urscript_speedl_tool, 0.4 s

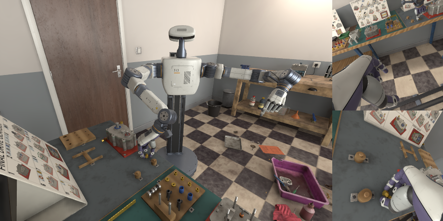R -89 514 603, 0 100 0, -98 0 -20, 7, tips 15 30 124, 16 62 126, 6 43 74, -10 40 66, -22 39 59. L 535 355 782, -26 95 17, 57 1 82, 41, tips 15 -8 124, 15 -85 126, 7 -44 74, -10 -40 66, -22 -39 60. Base. Camera 1379, 0 41 91, 100 -1 0

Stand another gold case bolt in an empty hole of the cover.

speedl(in_tool([0.000, 0.000, 0.000, 0.00, 0.00, 0.00]), a=5) # right
rq_move(249) # right
set_thumb([0.000, 0.000, 0.000]) # right
set_index([-0.001, -0.009, -0.002]) # right
set_middle([0.000, 0.000, 0.000]) # right
set_ring([0.000, 0.000, 0.000]) # right
set_little([0.000, 0.000, 0.000]) # right
speedl(in_tool([0.000, 0.000, 0.000, 0.00, 0.00, 0.00]), a=5) # left
rq_move(145) # left
set_thumb([0.000, 0.000, 0.000]) # left
set_index([0.000, 0.000, 0.000]) # left
set_middle([0.000, 0.000, 0.000]) # left
set_ring([0.000, 0.000, 0.000]) # left
set_little([0.000, 0.000, 0.000]) # left
set_base([0.000, 0.000, 0.000])
